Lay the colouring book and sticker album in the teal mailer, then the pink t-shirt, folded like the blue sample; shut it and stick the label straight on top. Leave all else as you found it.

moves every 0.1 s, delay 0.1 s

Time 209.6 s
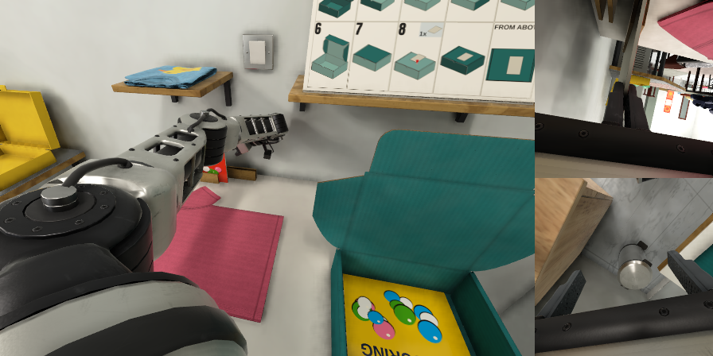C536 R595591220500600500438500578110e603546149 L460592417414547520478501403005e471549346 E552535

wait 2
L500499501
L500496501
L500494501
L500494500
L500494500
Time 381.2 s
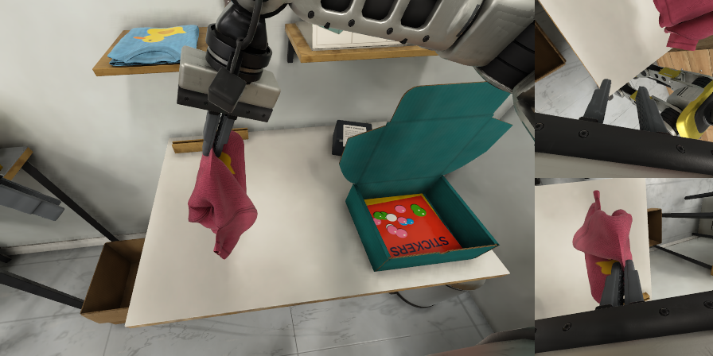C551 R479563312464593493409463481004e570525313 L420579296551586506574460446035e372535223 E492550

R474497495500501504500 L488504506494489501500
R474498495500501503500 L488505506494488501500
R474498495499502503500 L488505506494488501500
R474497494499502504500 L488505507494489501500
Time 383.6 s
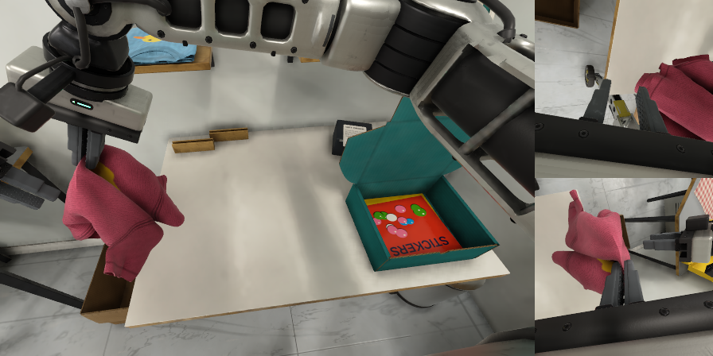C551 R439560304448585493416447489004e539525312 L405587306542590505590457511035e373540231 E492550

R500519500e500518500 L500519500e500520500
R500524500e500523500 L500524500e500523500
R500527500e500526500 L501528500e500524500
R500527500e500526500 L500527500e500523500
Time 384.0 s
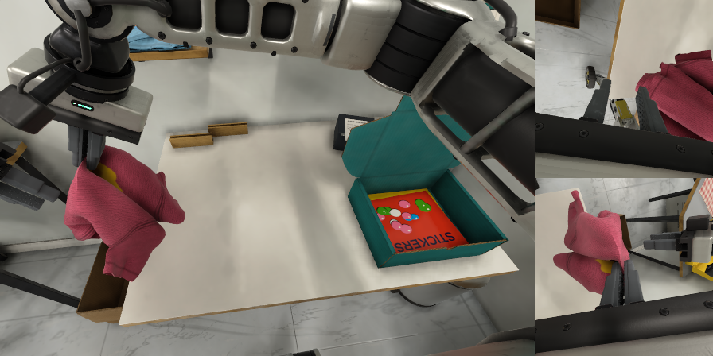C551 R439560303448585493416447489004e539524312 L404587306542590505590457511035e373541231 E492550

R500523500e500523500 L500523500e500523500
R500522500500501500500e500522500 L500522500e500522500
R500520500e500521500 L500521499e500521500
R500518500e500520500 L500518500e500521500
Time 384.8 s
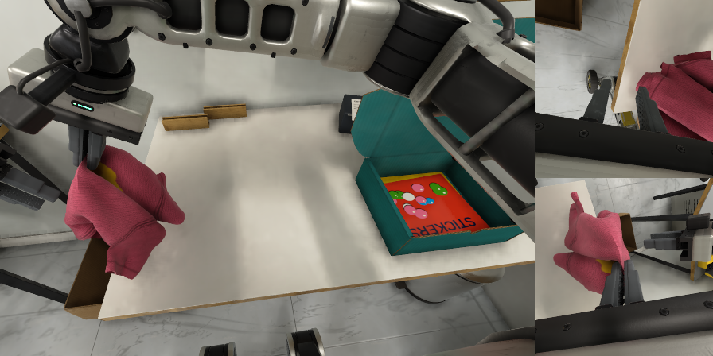C551 R439560304448585493416447490004e539525312 L404587305542590505590457511035e373541231 E492550

hold
hold
hold
hold
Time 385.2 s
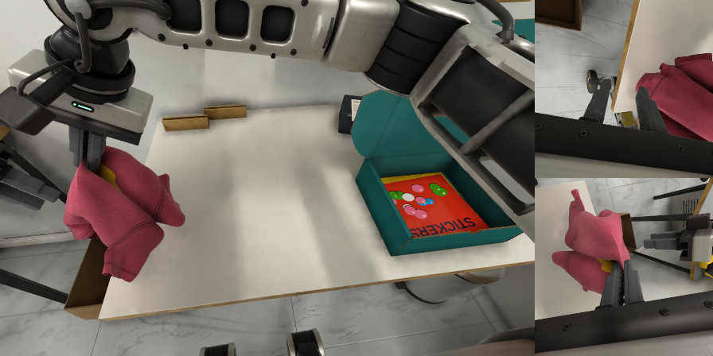C551 R439560304448585493416447490004e539525312 L404587306542590505590457511035e373541231 E492550

hold
hold
hold
hold
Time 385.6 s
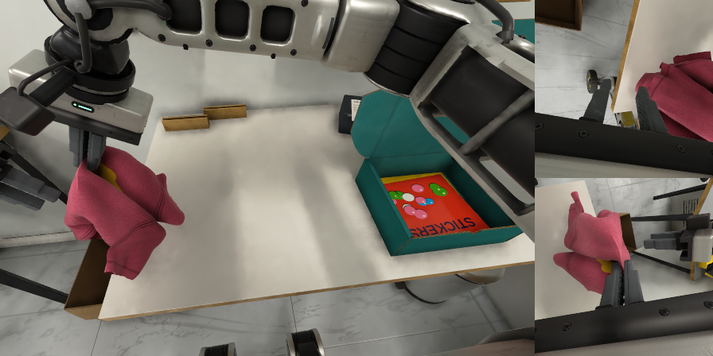C551 R439561304448585493416447490004e539525312 L404587306542590505590457511035e373541231 E492550

hold
hold
hold
hold
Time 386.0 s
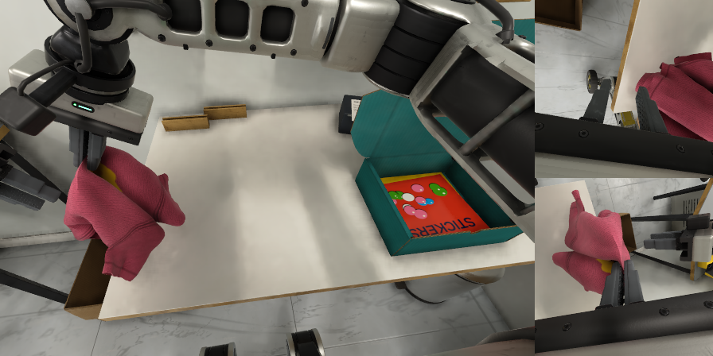C551 R439561304448585493416447490004e539525312 L405587306542590505590457511035e373541231 E492550

hold
hold
hold
hold
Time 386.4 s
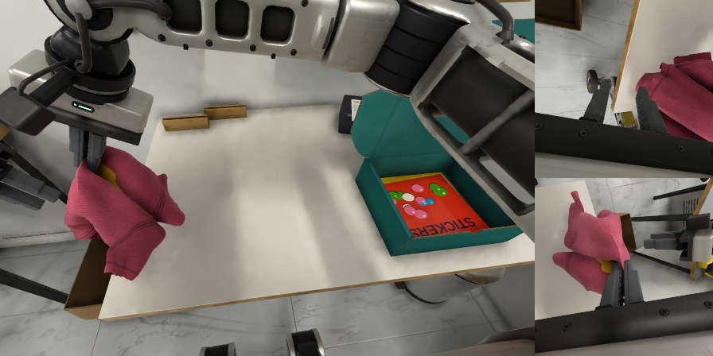C551 R439561304448585493416447490004e539525312 L405587306542590505590457511035e373541231 E492550

hold
R501500502500502501500
R503500504500504501500
R504499505500505500500
R504499506500506500500
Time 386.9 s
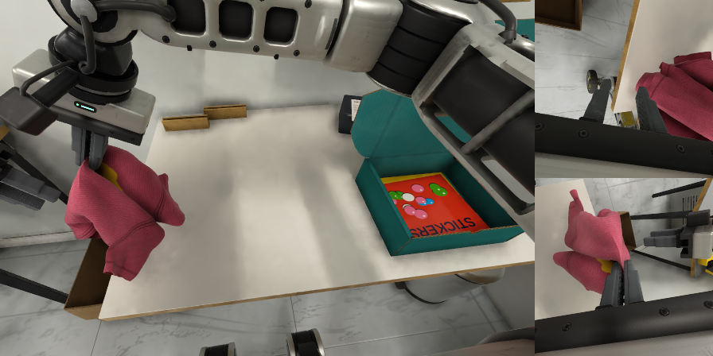C551 R439561304447585495416447492004e540525312 L405587306542590505590457511035e373541231 E492550

R505500507500507500500
R506500509500508500500
R506499510500510500500
R507499511500511500500
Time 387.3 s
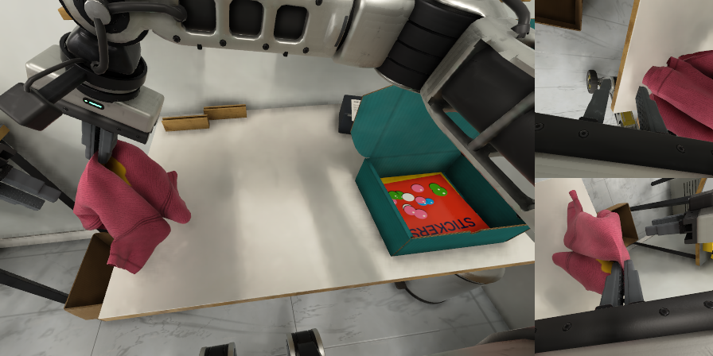C551 R442560308447585501415447501004e542524313 L404587306542590505590457511035e373541231 E492550

R508500512500512500500
R508500513500512500500
R508499513500513500500
R509499514500513500500
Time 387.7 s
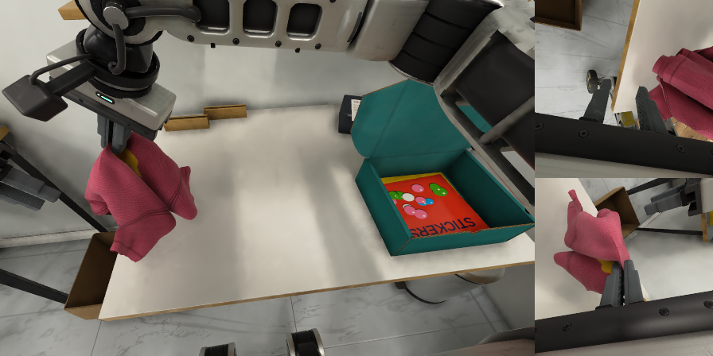C551 R445560313448585510417447516004e545522313 L404587306542590505590457511035e373541231 E492550

R509500514500513500500
R509500514500513500500
R510500514500512500500
R510500514500512500500
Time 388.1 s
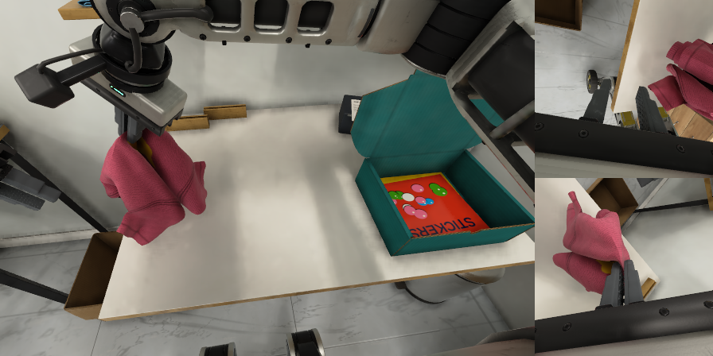C551 R449560319451585520422447532004e547520313 L404587306542590505590457511035e373541231 E492550

R509500515500513500500
R509500515500513500500
R510500515500513500500
R510500515500513500500
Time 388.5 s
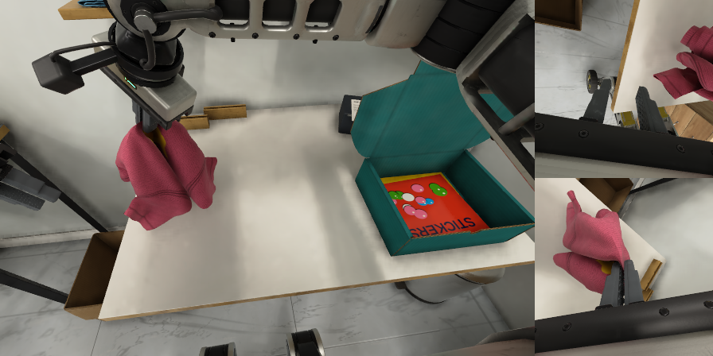C551 R453560326456585529429447547004e549518313 L405587306542590505590457511035e373541231 E492550

R510500517500513500500
R510500518500513500500
R511500519500512500500
R511501520500512500500
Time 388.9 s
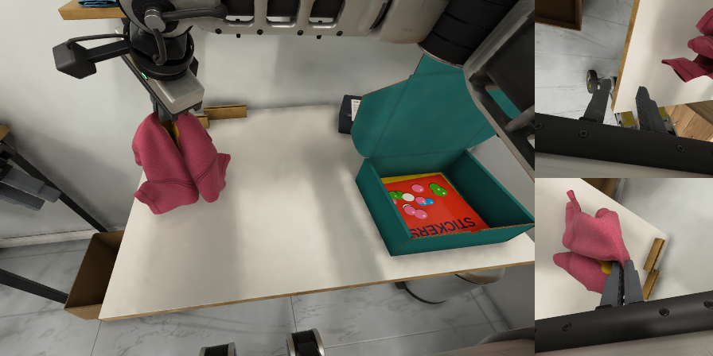C551 R458560333462585537440447560004e550517313 L404587306542590505590457511035e373541231 E492550

R511501521500513500500
R511501521500513500500
R511502520500513500500
R511502520500513500500
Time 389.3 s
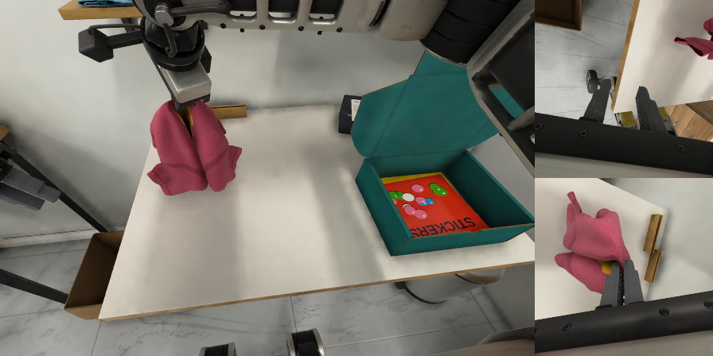C551 R462561342470585544452447570004e551517313 L405587306542590505590457511035e373541231 E492550

R511503518500513500500
R510503516500513500500
R509503514501512500500
R508504512501512500500
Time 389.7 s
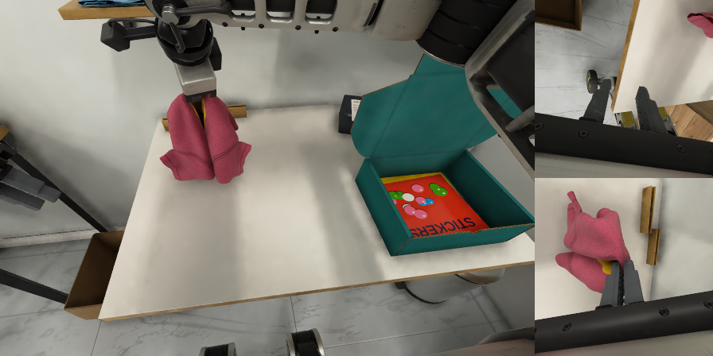C551 R467562350479585549467447578004e550517313 L404587306542590505590457511035e373541231 E492550

R508506508500513500500
R507509505500513500500
R506519501500510500500
R504530496500508500500
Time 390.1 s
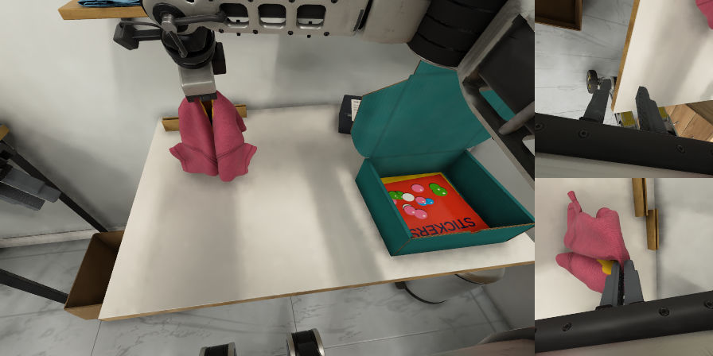C551 R471565354489585552483447583004e548518313 L404587306542590505590457511035e373541231 E492550

R503533490
R503531485501502500500
R503527482
R502524480
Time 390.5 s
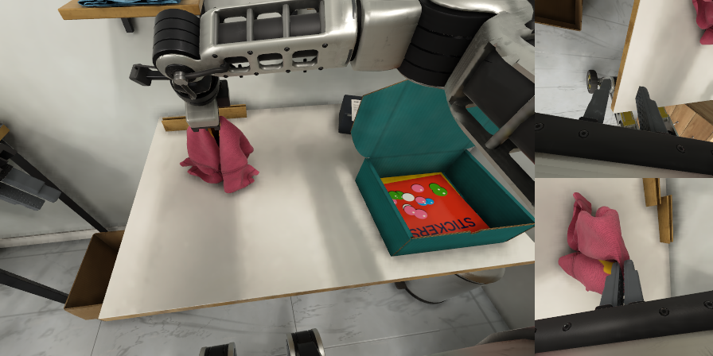C551 R472578351493584554489446583004e547523313 L405587306542590505590457511035e373541231 E492550

R502521481501500501500
R502518483
R502515485
R502514487
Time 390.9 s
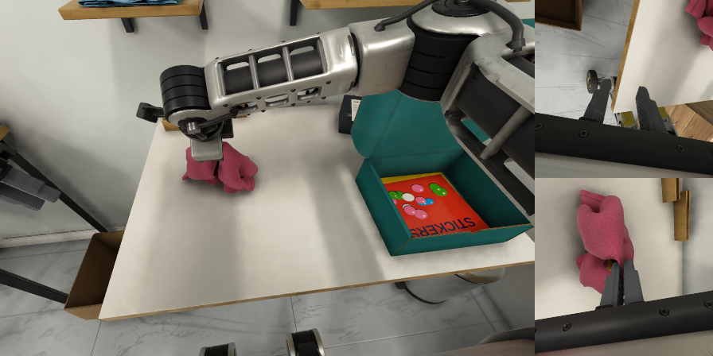C551 R473588342492583555490445583004e548528314 L404587306542590505590457511035e373541231 E492550

R501511489
R501509491501500500500
R501505495
hold
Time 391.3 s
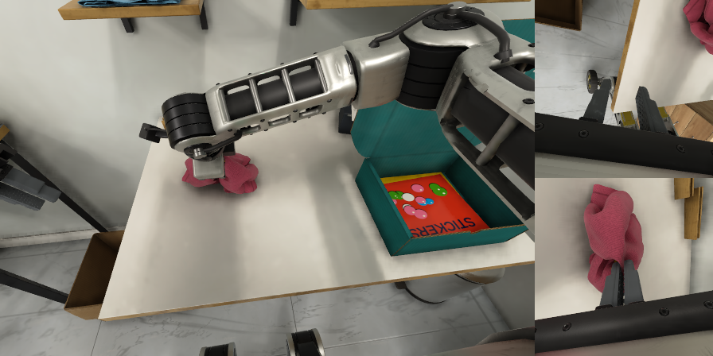C551 R474593337492583555490444582004e548530314 L404587306542590505590457511035e373541231 E492550

hold
hold
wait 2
R500501494e499498500
R501503487e497497499
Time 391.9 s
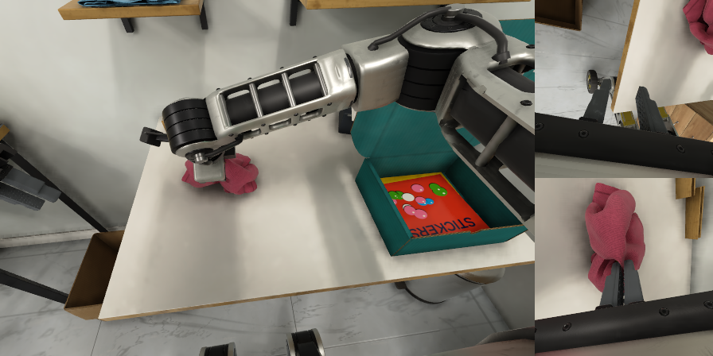C551 R474594336492583555490444582004e548530314 L404588306542590505590457511035e373541231 E492550

R502505481 Le500503501
R503507477499501499500 L500500500
R504508475
R504511474
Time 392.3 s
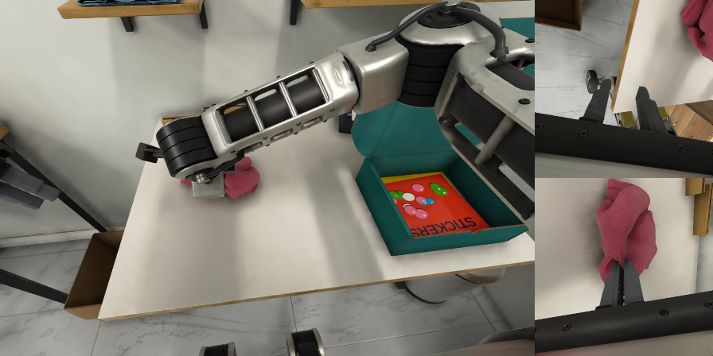C551 R475595328493583555490444582004e547529314 L404587306542590505590457511035e373541231 E492550

R503511474498500500500
R503513474496500499500
R503514475494501499500
R503515475494501499500
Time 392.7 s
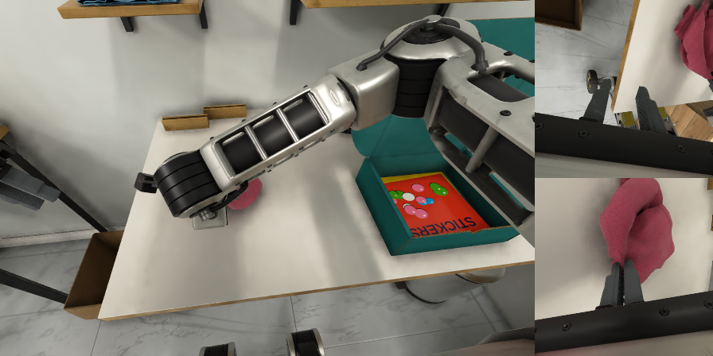C551 R477600316494585552489448585004e544532313 L404587306542590505590457511035e373541231 E492550

R503516475494500499500
R503517475493500499500
R502518477491500500500
R502517479491500499500
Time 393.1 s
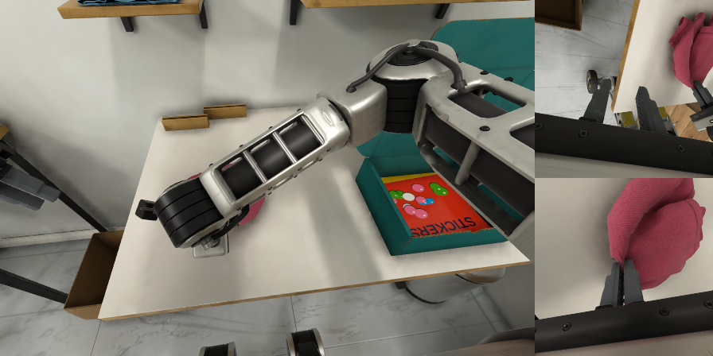C551 R478608305495590543489457589004e543537313 L405587306542590505590457511035e373541231 E492550

R503514483493500499500
R502511487494500500500
R501506493
hold
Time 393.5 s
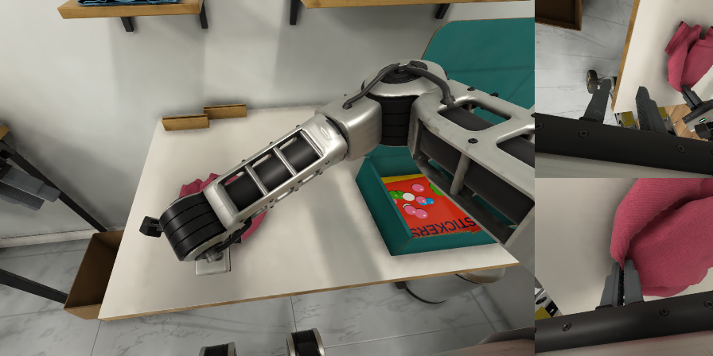C551 R479613298496594534489466593004e543542312 L405587306542590505590457511035e373541231 E492550

hold
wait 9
R500501500500500500510
R500502500500500500518
R500501499
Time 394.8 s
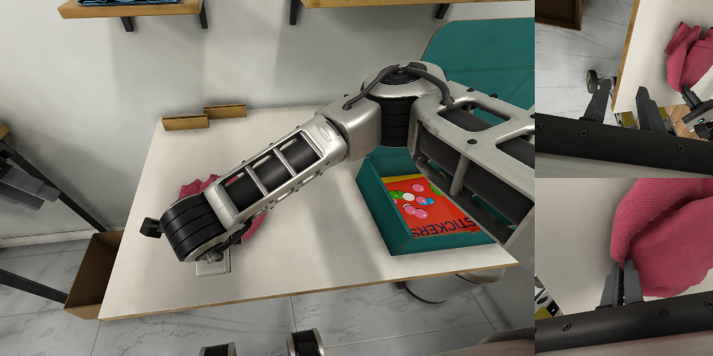C551 R479614298496594534489466593004e543543312 L405587306542590505590457511035e373541231 E492550

R500498498500500500506
R500494497
R501490496
R502486495
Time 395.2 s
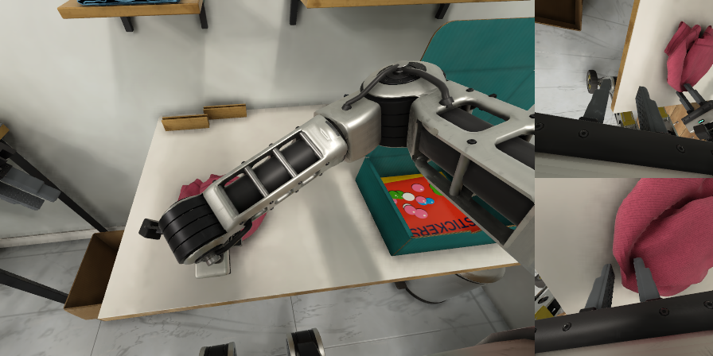C551 R479613298496594534489466593028e542542312 L405587306542590505590457511035e373541231 E492550

R504483496499500499505
R510478497497500499500
R516475498495500499503
R523478502494500499500
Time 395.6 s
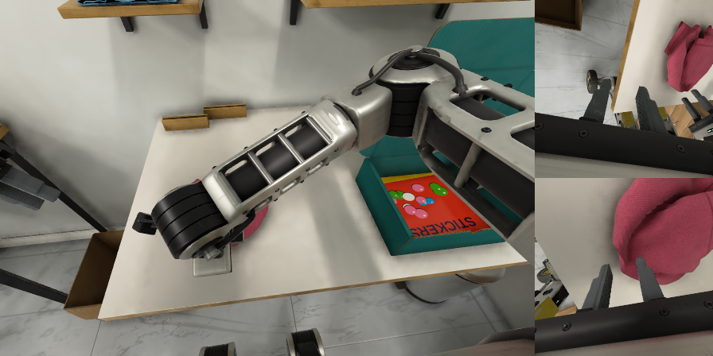C551 R481605296496595532488468594033e545538313 L405587306542590505590457511035e373541231 E492550

R528483505494500499504
R531487507494500499500
R533490509495500499503
R534493509495500499500
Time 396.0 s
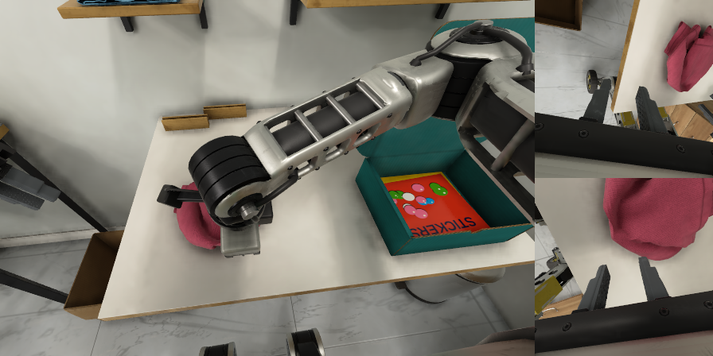C551 R493597297497597523488477597040e560534314 L405587306542590505590457511035e373541231 E492550

R534494509495500499500
R534496510495500499500
R534497510495500499500
R533498510496500499500
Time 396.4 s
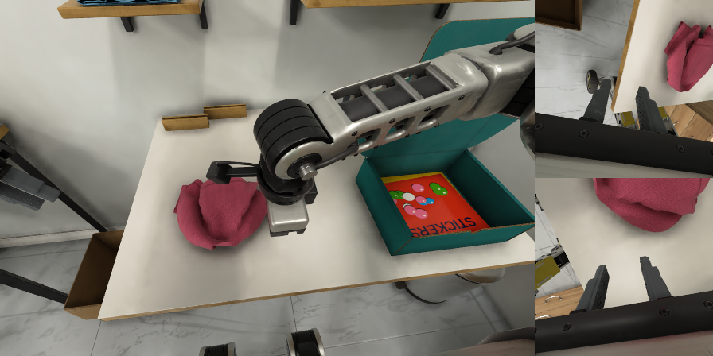C551 R508594302498599516488484598043e579532311 L405587306542590505590457511035e373541231 E492550

R531498510496500499500
R525499508
R518500506498500500500
R510500504
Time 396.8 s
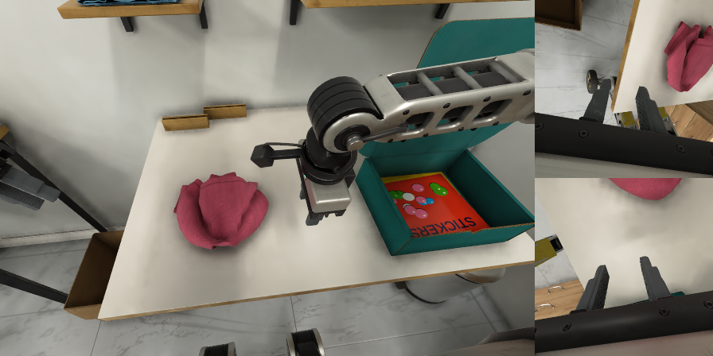C551 R522593306499599510487490599043e594531304 L404587306542590505590457511035e373541231 E492550

hold
R500500500
hold
L501500500
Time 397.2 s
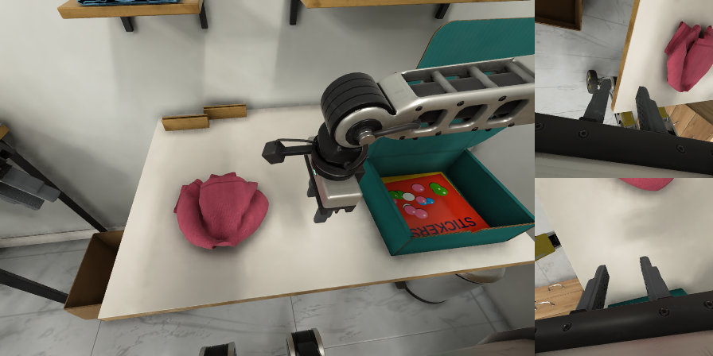C551 R524593307499600509487491599043e597531303 L404587306542590505590457511035e373541231 E492550

R498500502499503500500 L503500502500500501500
R497500503498505500500 L505501504
R496500505498507500500 L507502506
R495500506497509501500 L509502508500500501500
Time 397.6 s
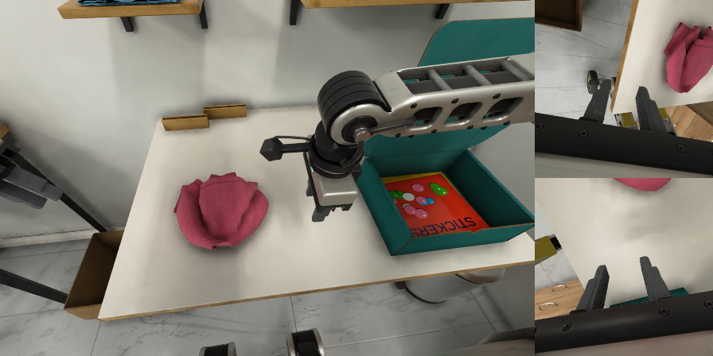C551 R523593308499600507492493599043e595531304 L406587307542591505590458511035e373542233 E492550

R494501507496510501500 L512502509
R493501508496512501500 L514503510499500501500
R492501508496513501500 L514504511499500502500
R491501509496514501500 L515504512500500502500
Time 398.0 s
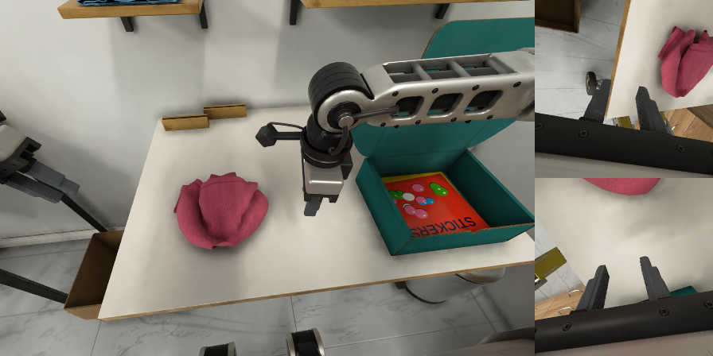C551 R521593310499600502507498600043e593532305 L411588310540591505591459511035e374545237 E492550

R491500509496514502500 L516503512
R491500509496514502500e492498504 L516503512500499502500
R491501509495515501500e492499504 L516504511
R491501510495515501500 L516505511500500502500
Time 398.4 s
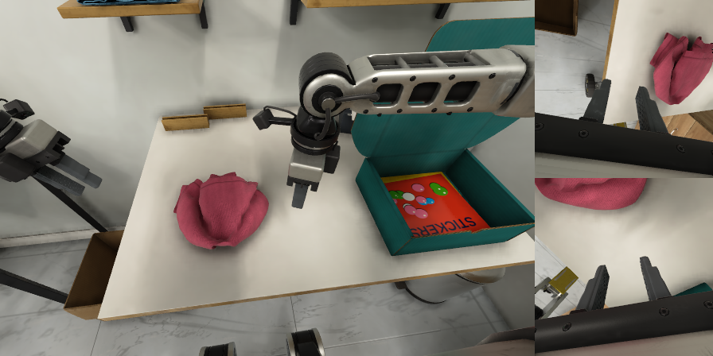C551 R516593315496600495531506595043e589532307 L419589316537593505592463512035e377548246 E492550

R490502509496514502500 L516505511
R490502509496514502500 L517505511500500501500
R491501509495514501500 L517504511500500502500
R491501509495514501497 L516504510
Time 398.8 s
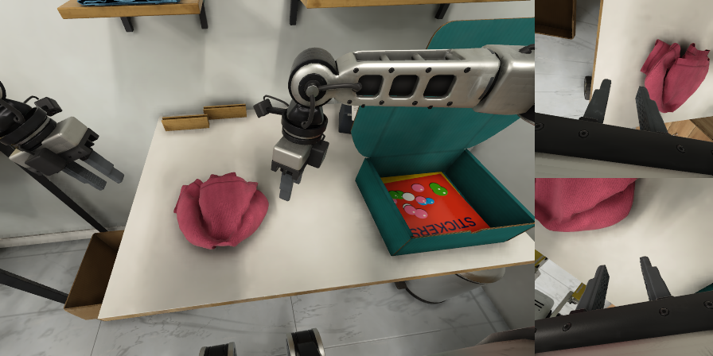C551 R513594318493599490549512586043e587534308 L425592321536593504593464512035e380551251 E492550

R490502509497515502497 L516505510500500502500
R490503510499515502500 L516505510
R490503510499515501500 L517505509500500502500
R490503510499515501500 L517506509499500502500
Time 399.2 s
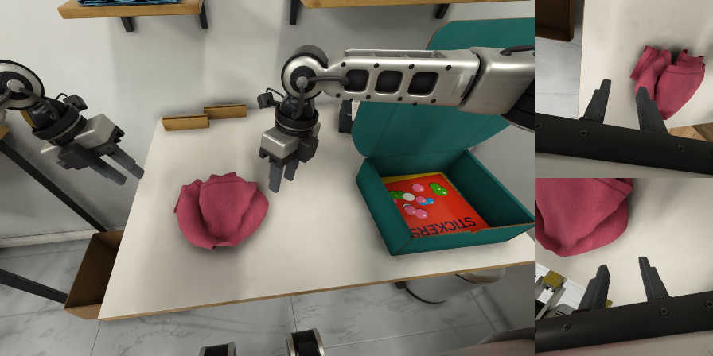C551 R508595323487598487569518570040e583536309 L433594326532595504594467512035e385554260 E492550

R490504510500515501500 L517506510499500502500
R490505510500515501500 L517506510500500502500
R490506510500515501500 L516506509501500502500
R490507510500515502500 L517506509500500502500
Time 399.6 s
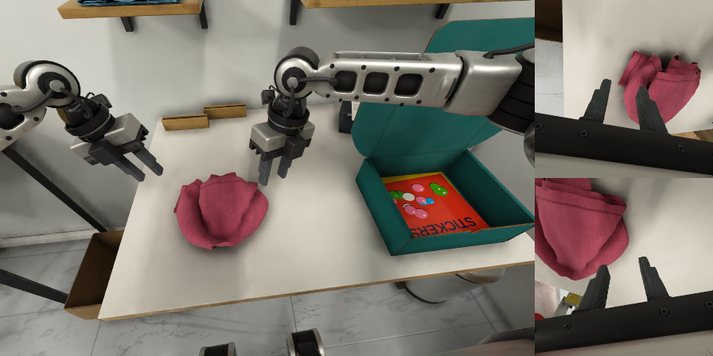C551 R504597327484598489581520555040e581537310 L440597329530595503595470512035e389555265 E492550

R490507509500515502500 L517506509500500502500
R490507510499515501500 L517506509500500502500
R490507509499514501500 L515506508500500502500
R491507508500513501500 L514506507
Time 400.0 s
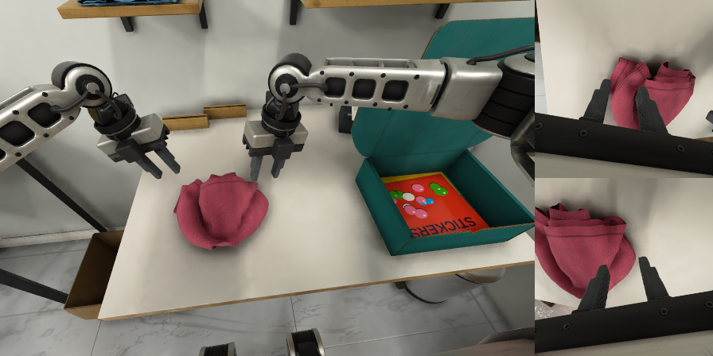C551 R499600332480598492592522534040e578539311 L447599333527596503596473512035e395557271 E492550

R493506508500511501500 L513505506500500501500
R494505507500510501500 L511505505500500501500
R494504505500508501500 L509504504500500501500
R496503503500505500500 L507503503500500501500
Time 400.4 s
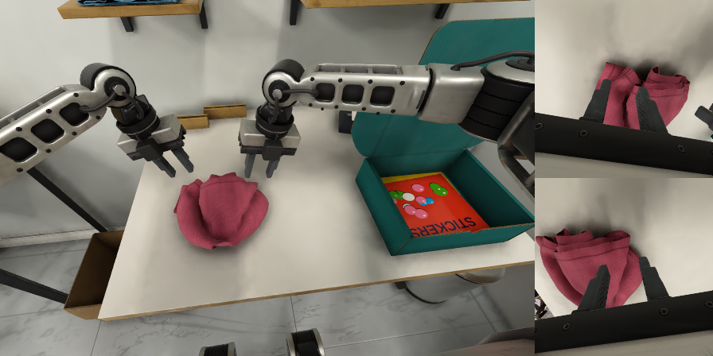C551 R496603335477597496596523517040e575541311 L453602336525597503596475512035e399558275 E492550

R498501502500503500500
hold
hold
hold
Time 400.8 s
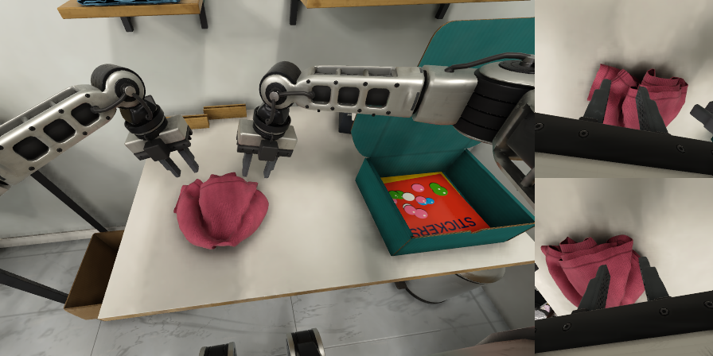C551 R495603336477597497596524512040e574541312 L455603337524597503596476512035e401558277 E492550

R499504502 L501502501500500502500
R498508504500500499500 L502505501500500504500
R498511505 L502508502500500505500
R497512505500499499500 L502510502499500506500
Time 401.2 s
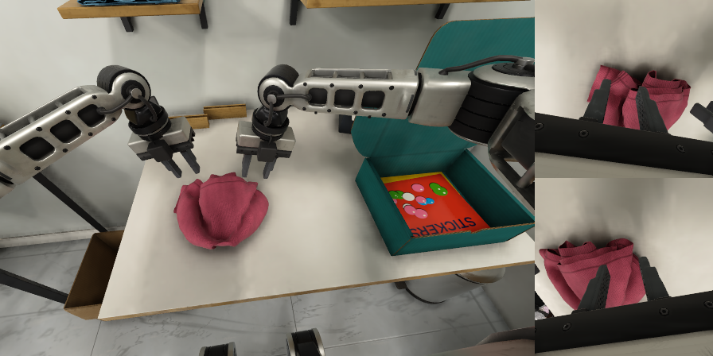C551 R494606337478597497597523512040e572543312 L455605337519598503597481512035e403558278 E492550

R498514504501499499500 L502512502499500507500
R498514503501500499500 L501513501499500507500
R498515501500500498500 L501515500500499506500
R499515500 L501517500500499505500
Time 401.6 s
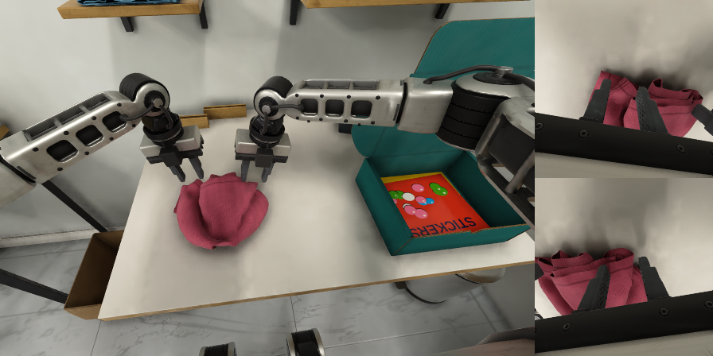C551 R493613339480598497597520512040e569546312 L456611338509600501599491513035e406559281 E492550

R499512500500500499500 L501515500499500503500
R500509500 L500512500500500502500
R500506500 L500507500
hold
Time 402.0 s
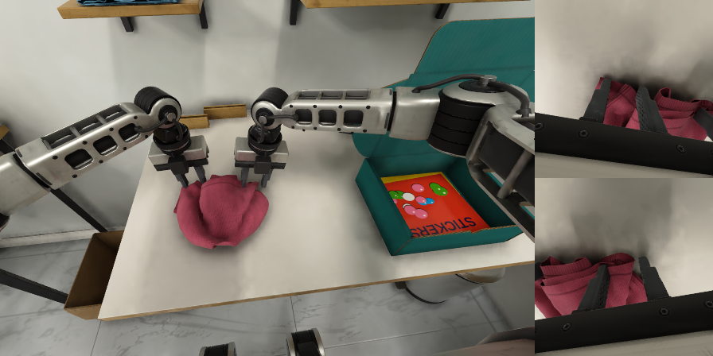C551 R493617339481598497597520512040e568548312 L456616338506600501599494513035e408561281 E492550

hold
hold
L500500500500500500490
L500500500500500501490
hold
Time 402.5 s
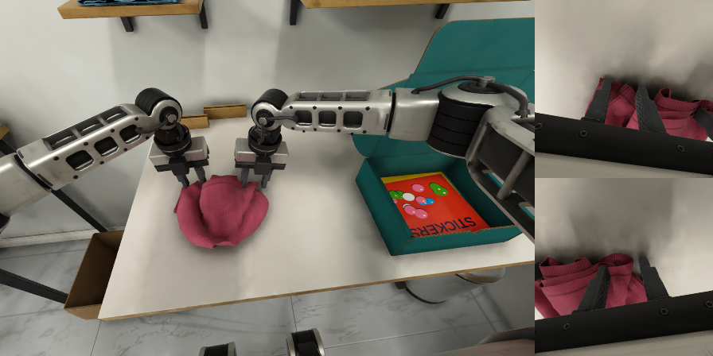C551 R493617339481598497597520512040e568548312 L456616338505600501599495513025e408561281 E492550

L500500500500500500503
L500500500500500500495
hold
hold
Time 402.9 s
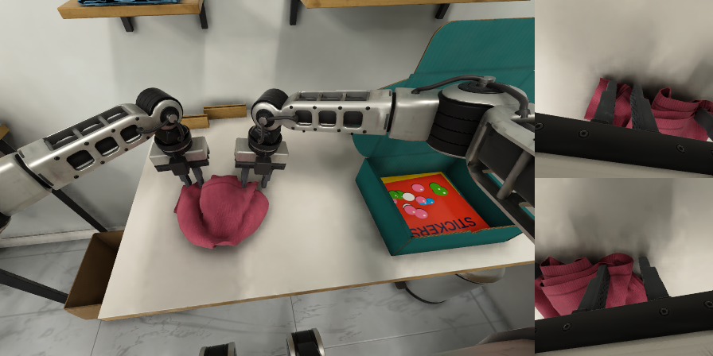C551 R493617339481598497597520512040e568548312 L456616338505600501599495513020e408561281 E492550

hold
L500501500500500499490
L500501500500500499490
L500500500500500500505
hold
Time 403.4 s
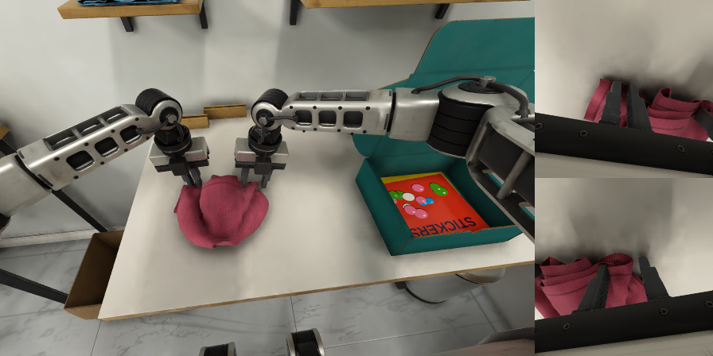C551 R493617339481598497597520512040e568548312 L456616338506600501599494513009e408561281 E492550

hold
hold
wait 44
L500500500500500500493
hold
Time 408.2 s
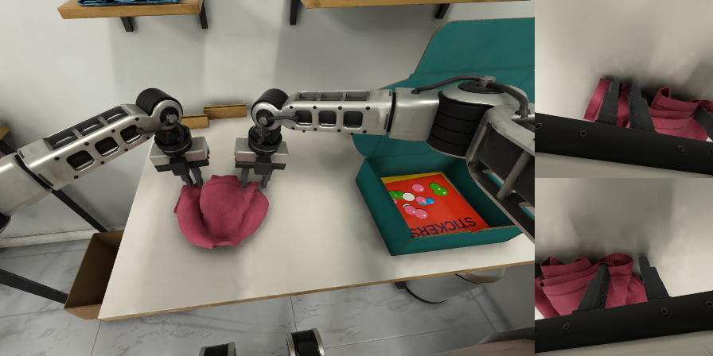C551 R493617339481598497597520512040e568548312 L456616338505600501599495513014e408561281 E492550

L500501500
L500501500500500500504
hold
L500500500500500500495
hold
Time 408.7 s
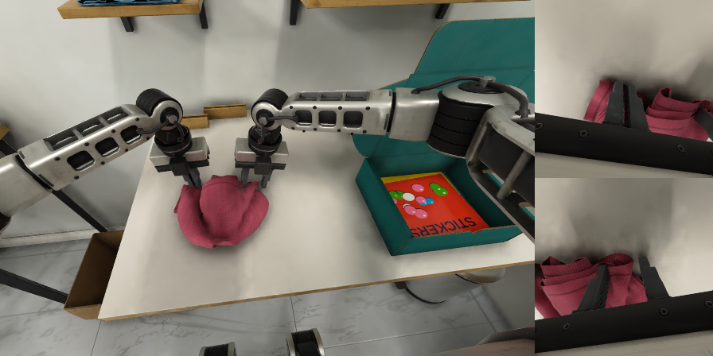C551 R493617339481598497597520512040e568548312 L456616338505600501599495513004e408561281 E492550

hold
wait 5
L500501500
hold
hold
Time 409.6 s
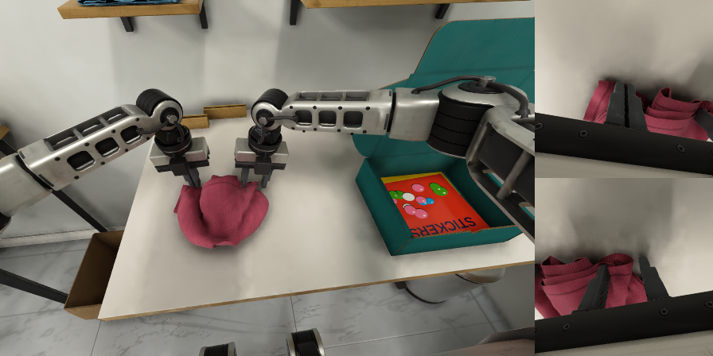C551 R493617339481598497597520512040e568548312 L456616338505600501599495513002e408561281 E492550

hold
hold
R500501500
R500502500
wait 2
R500501500
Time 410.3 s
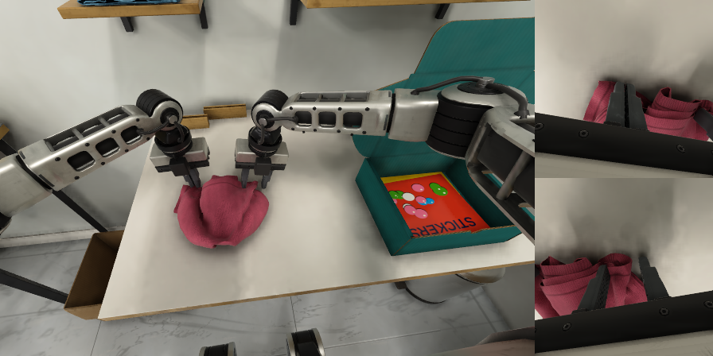C551 R493618339481598497597520512040e568548312 L456617338505600501599495513002e408561281 E492550

hold
R500501500
R500501500
hold
R500501500501500500494
